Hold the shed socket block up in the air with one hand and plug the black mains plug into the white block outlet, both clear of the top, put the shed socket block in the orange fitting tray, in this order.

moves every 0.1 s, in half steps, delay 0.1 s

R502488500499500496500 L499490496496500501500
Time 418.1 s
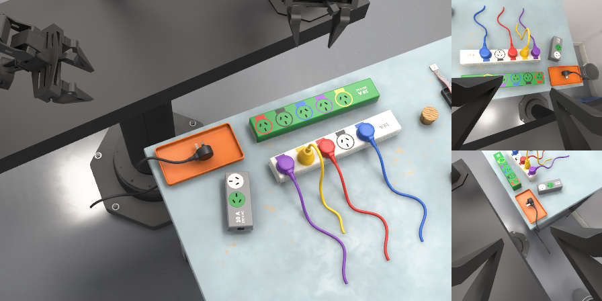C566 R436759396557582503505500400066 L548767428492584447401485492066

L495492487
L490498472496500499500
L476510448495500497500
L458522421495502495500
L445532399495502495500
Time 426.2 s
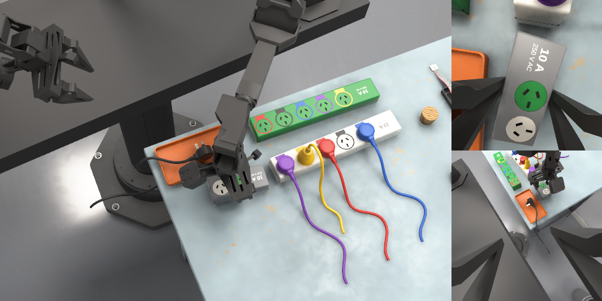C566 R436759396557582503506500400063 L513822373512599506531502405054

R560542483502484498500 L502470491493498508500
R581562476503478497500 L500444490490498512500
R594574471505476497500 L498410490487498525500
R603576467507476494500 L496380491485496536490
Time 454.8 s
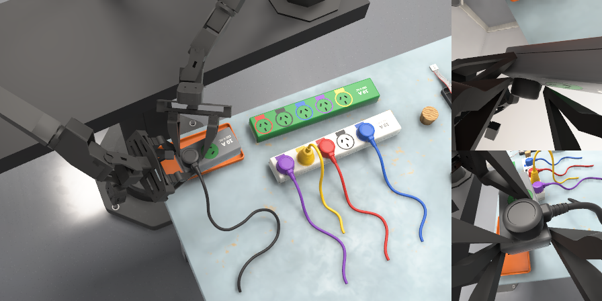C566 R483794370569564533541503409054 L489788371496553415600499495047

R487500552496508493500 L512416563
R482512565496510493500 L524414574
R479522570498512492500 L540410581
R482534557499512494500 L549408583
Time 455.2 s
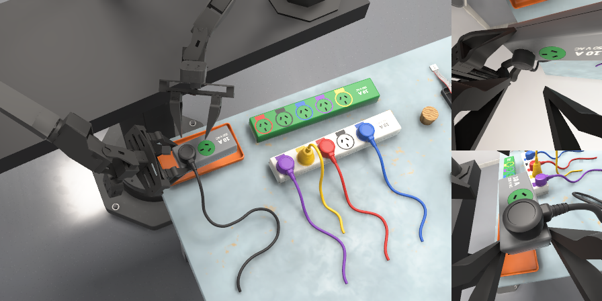C566 R480800376569565530537503407054 L491780381496552415600499495047

R486548538500510498500 L553408583
R494546520502508500500 L549418573
R500542508 L538432559
R501526504 L523450540497500505500
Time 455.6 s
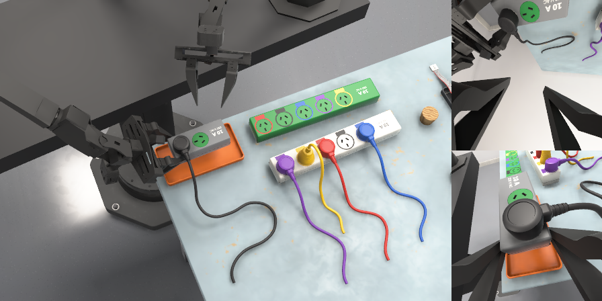C566 R477809384570566527534502406054 L499770393496552414600499495047

R504508501 L511464524
R505496503
hold
hold
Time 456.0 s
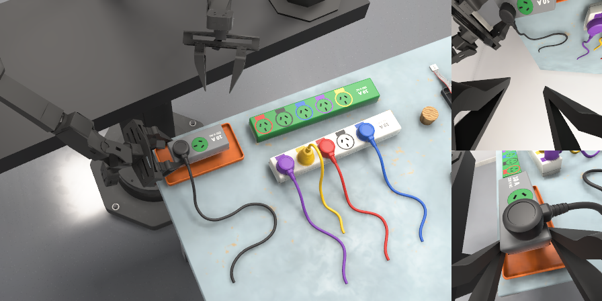C566 R477814384570566526532504405054 L501766398495552415600500495047

R505498503 L501474504
R505506503
R503518503
R503526505
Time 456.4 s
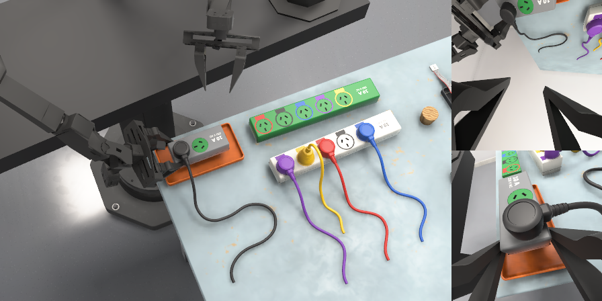C566 R477815384570566526532504405054 L501767398495552415600500495047

R503528505
R503524505
R505514505
R505506503
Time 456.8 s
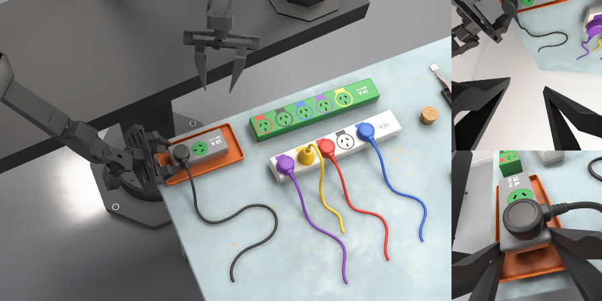C566 R477821385570566526532503405054 L501767398495552415600500495047

R505502503
hold
hold
R503502505498498498512
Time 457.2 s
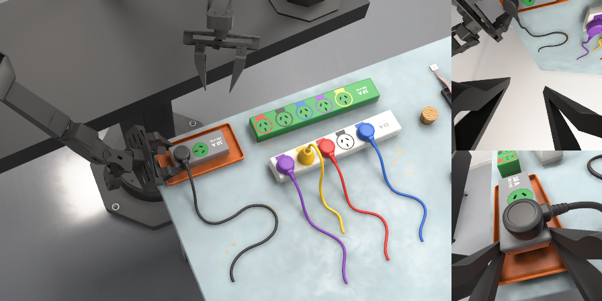C566 R477822385571565526531504405054 L501767398495552415600500495047

hold
hold
R503494503
R502490502
R497470497499500496500
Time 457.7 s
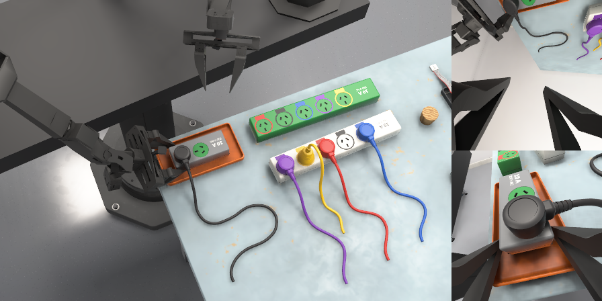C566 R477823385571566526532504405066 L501767398495552415600500495047

R490448490501502494500
R480426484
R469408480
R456394479
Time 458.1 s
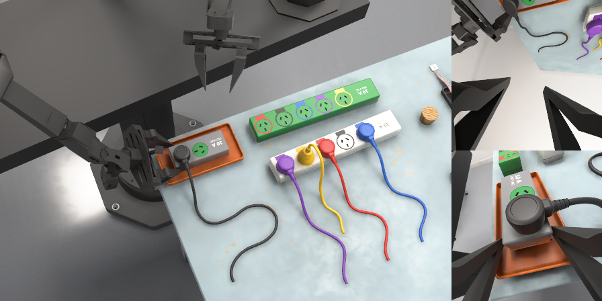C566 R475820385571566526531505405066 L501767398495552415600500495047

R448382479
R442368478
R442364478
R449382482495498495500
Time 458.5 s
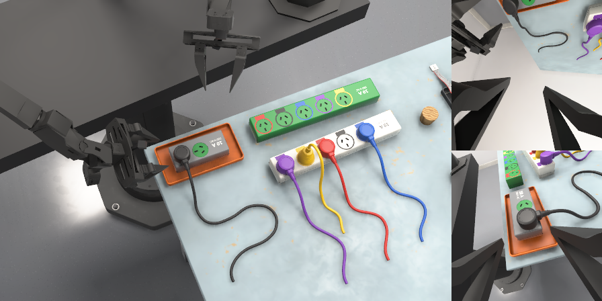C566 R467806381572565526530506405066 L501767398495552415600500495047

R460408486
R476440493
hold
hold
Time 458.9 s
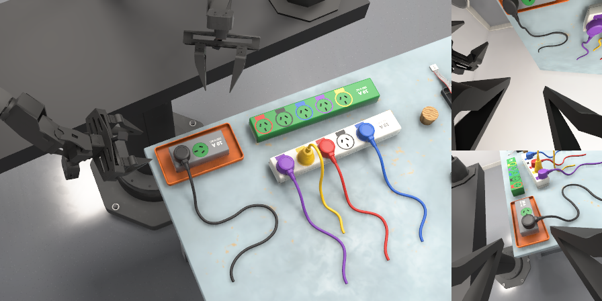C566 R460792379572565526530504405066 L501767398495552415600500495047

hold
hold
hold
hold
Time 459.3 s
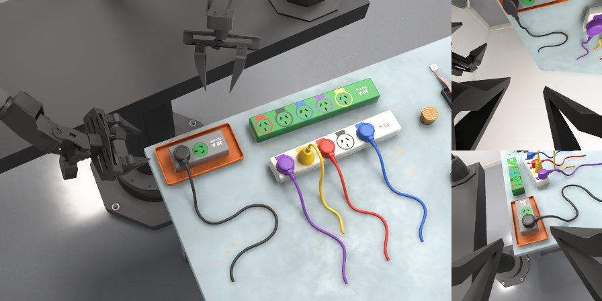C566 R460792379571565526531504405066 L501767398495552415600500495047

hold
hold
hold
hold
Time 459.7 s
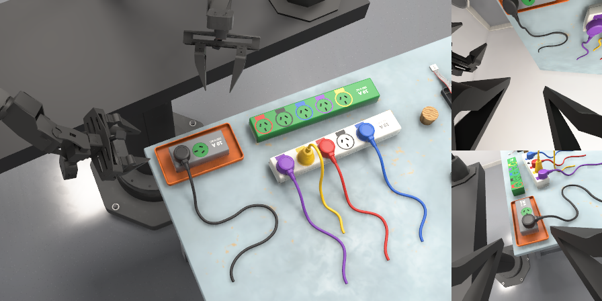C566 R460792379571565526531504405066 L501767398495552415600500495047

done
